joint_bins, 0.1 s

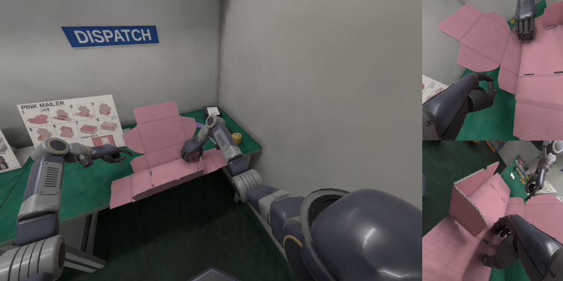R joints 13 54 -13 50 49 -92 -92, 622 -158 822, 20 0 -98, -2 100 0, 58, tips 15 11 124, 21 83 126, 4 83 125, -12 84 122, -28 86 109. L joints 19 61 -24 47 55 -78 -51, 678 186 874, 6 -8 -100, -63 77 -10, 0, tips 33 -78 95, 28 -110 121, 5 -40 64, -10 -37 59, -22 -38 55. Torso joints 517. Base. Camera 112 -34 1387, 69 -31 -65, -41 -91 0

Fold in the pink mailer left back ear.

128 127 128 125 128 131 126 154 128 128 128 128 128 128 128 128 128 128 128 128 128 128 128 129 121 128 133 127 130 127 0 128 128 128 128 128 128 128 128 128 128 128 128 128 128 128 128 128 128 128
